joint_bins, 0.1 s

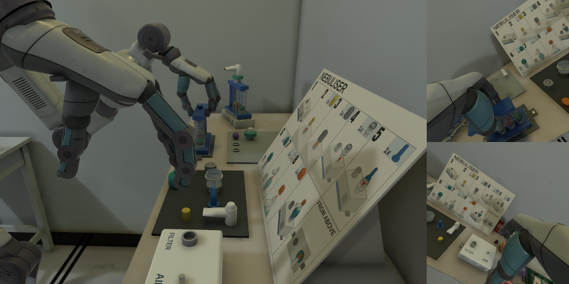R joints 62 56 -31 128 -134 91 -132, 638 -267 1027, 0 0 -100, 100 0 0, 119, tips 21 -14 152, 30 130 154, 6 130 155. L joints 38 16 7 124 16 -100 4, 649 312 931, 4 1 -100, -100 -2 -4, 31, tips 21 -35 152, 29 -86 154, 5 -86 154. Torso joints 472. Base. Camera 774 -575 1187, -8 92 -38, 100 8 -2

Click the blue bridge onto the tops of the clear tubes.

128 128 128 128 128 128 128 255 128 128 128 128 128 128 128 128 128 128 128 128 128 128 128 128 67 128 128 128 128 127 128 128 128 128 128 128 128 128
